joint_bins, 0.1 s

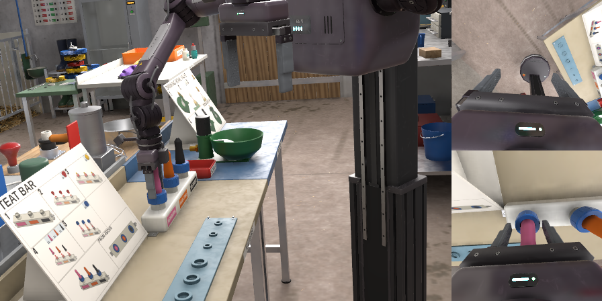R joints 13 87 -55 102 -49 -11 148, 300 -458 105, 0 0 -100, -75 -66 0, 66. L joints 140 34 -126 105 -76 37 152, 467 181 482, 0 0 -100, 0 -100 0, 110. Torso joints 904. Base. Camera 1076 862 639, -59 -76 -28, -77 63 -9

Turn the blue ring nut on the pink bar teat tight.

128 131 128 131 127 129 130 152 128 128 128 128 128 128 128 255 128 128 128 128
